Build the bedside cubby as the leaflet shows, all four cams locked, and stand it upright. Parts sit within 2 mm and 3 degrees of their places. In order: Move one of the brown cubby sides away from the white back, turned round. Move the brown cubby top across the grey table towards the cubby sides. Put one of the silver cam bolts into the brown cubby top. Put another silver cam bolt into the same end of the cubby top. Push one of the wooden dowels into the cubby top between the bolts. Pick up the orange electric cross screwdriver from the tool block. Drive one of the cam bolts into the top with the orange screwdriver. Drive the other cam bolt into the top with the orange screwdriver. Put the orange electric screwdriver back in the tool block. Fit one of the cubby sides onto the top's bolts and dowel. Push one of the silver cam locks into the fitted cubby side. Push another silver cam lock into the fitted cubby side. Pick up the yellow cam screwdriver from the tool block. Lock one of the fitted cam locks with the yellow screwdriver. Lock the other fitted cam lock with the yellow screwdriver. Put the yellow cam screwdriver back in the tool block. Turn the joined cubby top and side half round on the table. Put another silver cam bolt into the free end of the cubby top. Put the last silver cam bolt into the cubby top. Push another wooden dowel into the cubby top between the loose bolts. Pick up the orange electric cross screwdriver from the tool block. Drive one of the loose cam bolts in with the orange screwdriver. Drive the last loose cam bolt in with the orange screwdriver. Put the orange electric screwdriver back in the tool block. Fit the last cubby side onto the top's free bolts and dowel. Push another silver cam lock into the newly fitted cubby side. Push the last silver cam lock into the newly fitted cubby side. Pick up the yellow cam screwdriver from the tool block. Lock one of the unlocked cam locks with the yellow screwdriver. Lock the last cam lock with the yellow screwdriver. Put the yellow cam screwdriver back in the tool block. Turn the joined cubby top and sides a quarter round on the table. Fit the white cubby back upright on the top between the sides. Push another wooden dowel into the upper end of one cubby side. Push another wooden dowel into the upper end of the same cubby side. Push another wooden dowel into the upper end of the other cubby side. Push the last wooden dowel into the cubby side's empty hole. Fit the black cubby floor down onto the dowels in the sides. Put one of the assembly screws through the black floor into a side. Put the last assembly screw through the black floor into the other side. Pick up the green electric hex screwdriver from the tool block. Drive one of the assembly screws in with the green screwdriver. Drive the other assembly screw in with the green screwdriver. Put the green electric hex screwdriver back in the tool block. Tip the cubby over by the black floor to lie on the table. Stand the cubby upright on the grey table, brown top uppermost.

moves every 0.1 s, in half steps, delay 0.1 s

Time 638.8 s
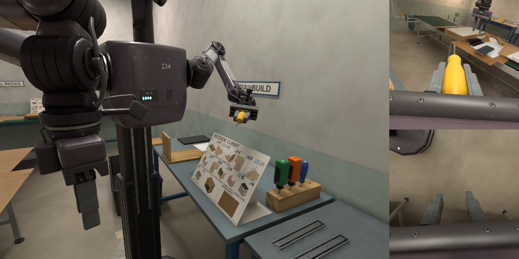C513 R457545317500600500561500421036e387465334 L545529430469515406405486529027e523460535

L599500520518474518500e495514507
L595504520518474518500e503512505
L593506521518474518500e508512503
L596504522520474517500e513508498
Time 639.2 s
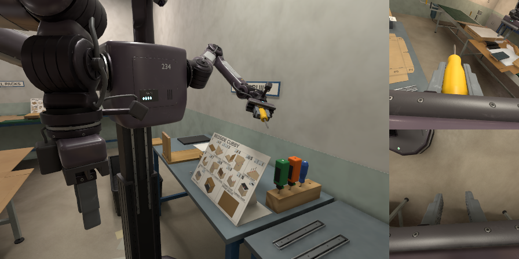C513 R457545316500600500561500421036e387465334 L567529435484525404405470508027e523463537

L594504523520476517500e518506496
L594504523518474518500e522508496
L594504523518474518500e526508494
L587504522517476516500e529506490
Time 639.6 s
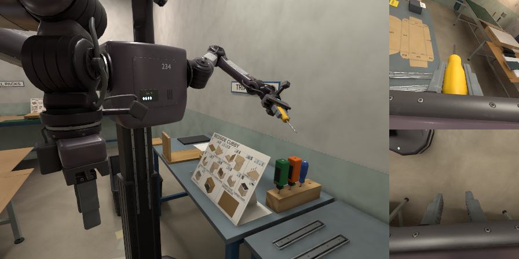C513 R457545317500600500561500421036e387465334 L586531439497536407410459488027e526464536

L551502513512486510500e519502493
hold
hold
hold
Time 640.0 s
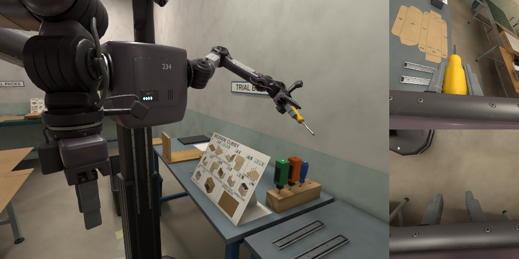C513 R458545317500600500561500421036e386465334 L599532442504544410416453474027e529464535

hold
L498498501500500500500
L521500505504494504500
L559504515512484512500
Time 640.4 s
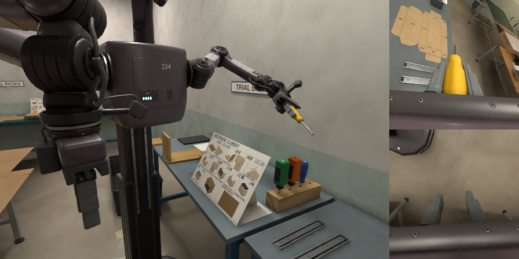C513 R457545317500600500561500421036e386465334 L599531442504544410416453474027e529464535

L585504523517476516500
L594504523518474518500
L593504525520474517500
L588506525520474517500
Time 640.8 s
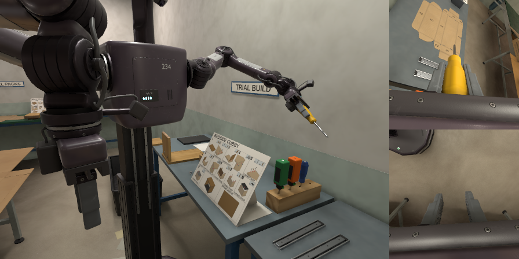C513 R457545317500600500561500421036e387465334 L616533446511554417427448456027e537465531

L577510524520474517500
L563516523520474517500
L548522521520474517500
L533530517518476518500
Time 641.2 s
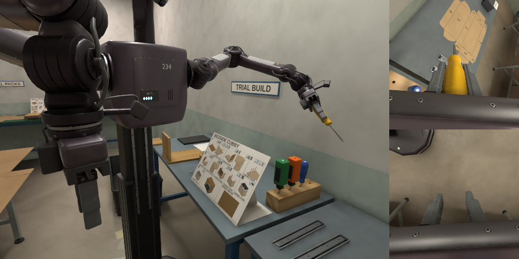C513 R457545317500600500561500421036e386465334 L634536451518568429445447436027e547466524

L517538516518476518500
L504546518520474517500
L497548517520474517500
L494548514520476517500e525526483
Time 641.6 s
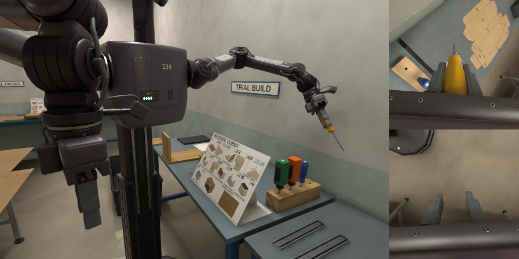C513 R457545317500600500561500421036e386465334 L639546455520581445469452418027e554468518

L494548514520476517500
L495548516518474518500
L495550516518474518500
L495548513520476517500
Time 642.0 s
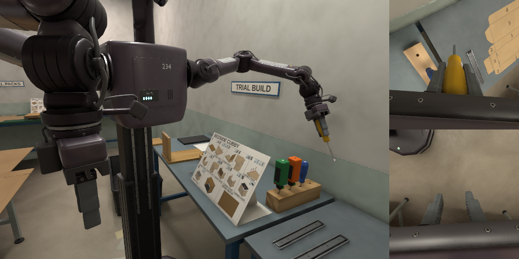C513 R457545317500600500561500421036e386465334 L639556458517590459489460409027e559473516

L495546518520474517500
L489550523518474518500e522632464
L483550520518478518500e520586454
L486536507517482516500e521536452
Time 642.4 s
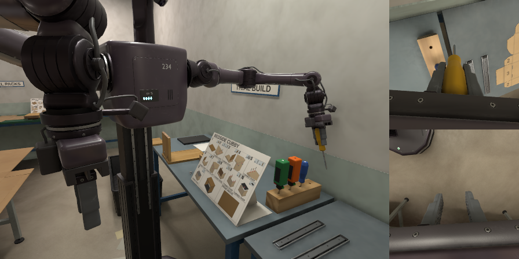C513 R457545316500600500561500421036e386465334 L639568462511596475513474404027e564495510

L487532506516482514500e523510453
L493530508515482513500e522496454
L494534510513482513500e522492449
L495532512512480512500e523494448
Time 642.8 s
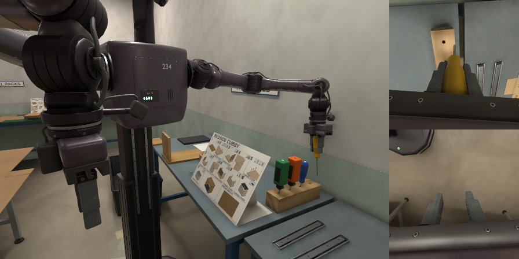C513 R457545317500600500561500421036e386465334 L637577464501599488528488405027e569499500

L495528512512484510500e521500447
L495518509510488506500e515502454
L496506504506494504500e507500470
hold
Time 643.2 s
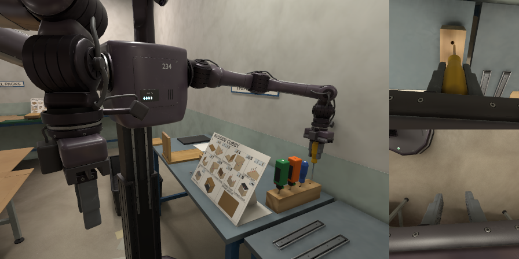C513 R458545317500600500561500421036e386465334 L637583466494600497541499409027e573498490

hold
hold
hold
hold
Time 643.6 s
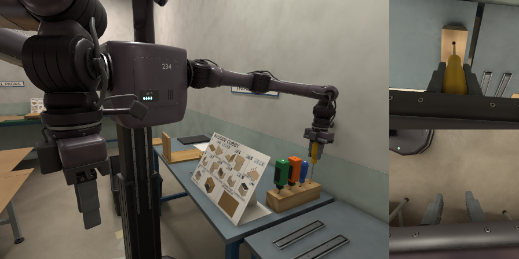C513 R457545317500600500561500421036e386465334 L637583466494600497541500409027e573498490

L493496499
L491496500
hold
hold
L495510503
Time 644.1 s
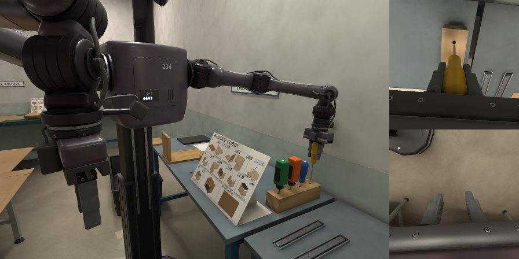C513 R457545317500600500561500421036e386465334 L636583466494600497541500409027e573498490

L495522503
L496522500e501504488
L496520500e503502487
L496518500
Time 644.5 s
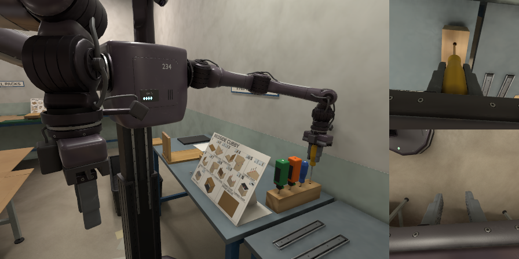C513 R457545317500600500561500421036e386465334 L636588466494600497541500409027e573499489

L494516501
L496508500
hold
L496498502
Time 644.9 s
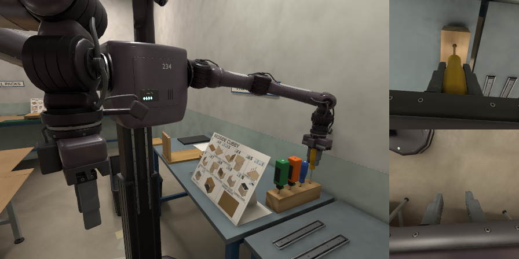C513 R457545317500600500561500421036e386465334 L636591466494600497541500409027e573500489

hold
hold
L496512500
L496530500
L496536500
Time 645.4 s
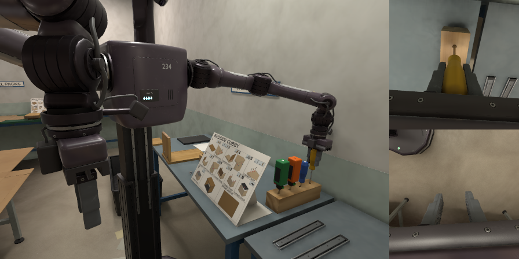C513 R457545317500600500561500421036e386465334 L636592466494600497541500409027e573501488

L496536500
L496534500
L496532500
L496518500
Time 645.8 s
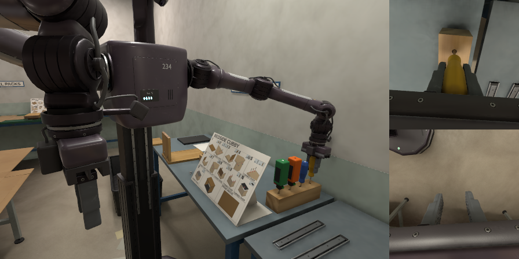C513 R457545317500600500561500421036e386465334 L636601466494600497541500409027e573505484

hold
hold
hold
hold
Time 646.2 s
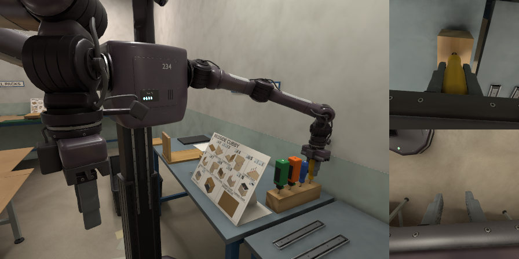C513 R457545317500600500561500421036e386465334 L636604466494600497541500409027e573506482

hold
L494496501
hold
hold
L496496500
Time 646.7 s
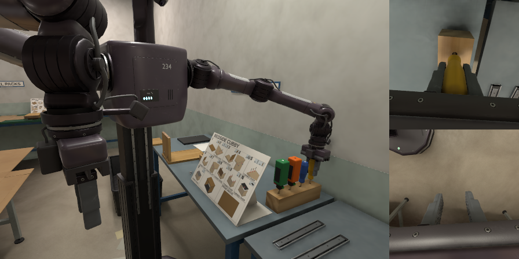C513 R457545317500600500561500421036e386465334 L636604466494600497541500409027e573506482

hold
L496496500500500500529
hold
hold
hold
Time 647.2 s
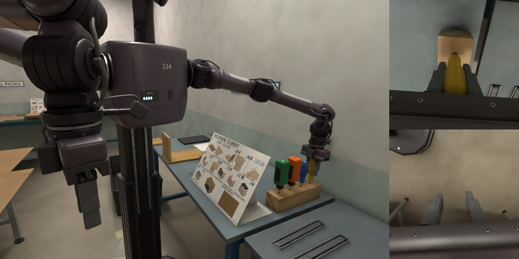C513 R457545317500600500561500421036e386465334 L636604466494600497541500409027e573506482

hold
hold
hold
hold
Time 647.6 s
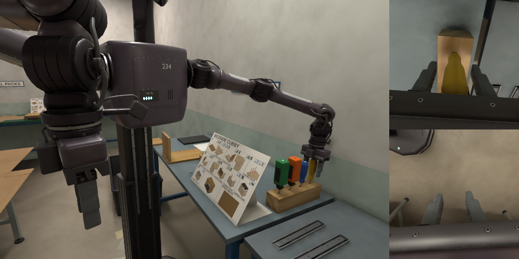C513 R457545317500600500561500421036e386465334 L636604466494600497541500409056e573506482

L496490500
L494474501
L494456501
L496438502
L496430500
